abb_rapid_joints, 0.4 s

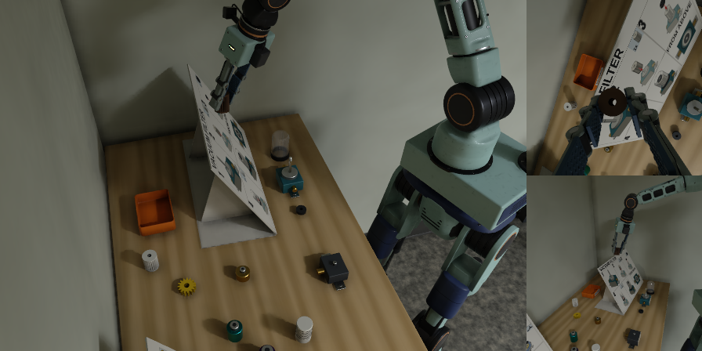R joints 97 31 75 100 -44 55 -112, 442 -368 335, 27 -25 -93, -95 -26 -20, 33. Torso joints 437. Camera 929 428 1001, -43 -57 -70, -80 60 1
MoveAbsJ [96.9,30.8,75.2,100.4,-43.8,55.3,-112.2], vmax, fine, tool0;
g_MoveTo 32.7;
Set_torso [436.8];

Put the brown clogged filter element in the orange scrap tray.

MoveAbsJ [79.1,43.8,67.7,81.8,-49.4,60.9,-115.9], vmax, fine, tool0;
g_MoveTo 0.0;
